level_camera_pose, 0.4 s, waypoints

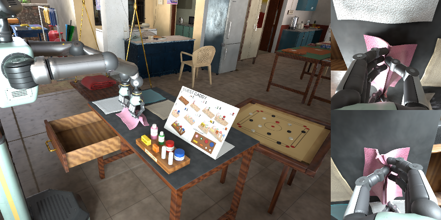R -154 691 1289, 1 100 -1, -83 0 -55, 1, tips 0 -1 141, 23 11 144, 0 18 147, -23 11 144. L -249 689 1432, 1 100 1, 83 -1 56, 0, tips 0 7 142, 23 -4 143, 0 -10 147, -23 -1 145. Base. Camera 1565, 2 45 89, 100 -4 0
R462673572501600499417500445001t500500500i500500500m500500500r500500500 L438672608501600501583499556000t500500500i500500500m500500500r500500500 B500500500

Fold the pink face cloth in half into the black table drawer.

R459659572501600499417500445000t500511494i500499499m500485495r500496498 L435658607500600501583499556000t500487493m500514495r500508497
